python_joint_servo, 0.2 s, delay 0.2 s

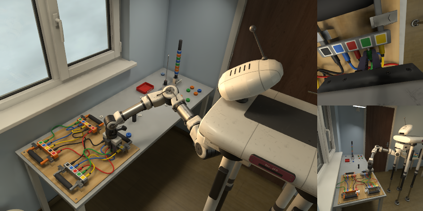R joints 31 102 -112 95 -81 69 151, 762 106 45, 0 -4 -100, -100 3 0, 12. Torso joints 580. Base. Camera 9 823 1155, 43 -68 -60, -81 -58 7
arm.servo_j([0.545, 1.773, -1.955, 1.657, -1.412, 1.208, 2.643])
arm.gripper.move(0.012)
torso.move(0.580)
base.move(0.000, 0.000, 0.000)

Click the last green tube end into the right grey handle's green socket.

arm.servo_j([0.563, 1.777, -1.964, 1.655, -1.410, 1.216, 2.617])
arm.gripper.move(0.000)
base.move(0.000, 0.000, 0.001)
